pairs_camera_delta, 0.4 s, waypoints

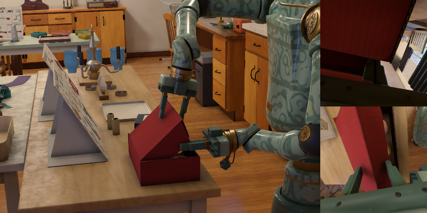R 35 28 1636, -20 95 23, 96 15 23, 53. L 68 115 1540, -98 10 -19, 21 28 -94, 2. Base. Camera 630, -3 -96 -27

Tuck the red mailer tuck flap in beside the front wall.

R: position x=-2 y=+2 z=+1 rotation rx=-0.2 ry=-0.1 rz=+0.5 grip=-1 | L: position x=+0 y=+0 z=+0 rotation rx=+0.2 ry=-0.1 rz=+0.4 grip=+15 | base forward=+0 left=+0 turn_left=+0.0
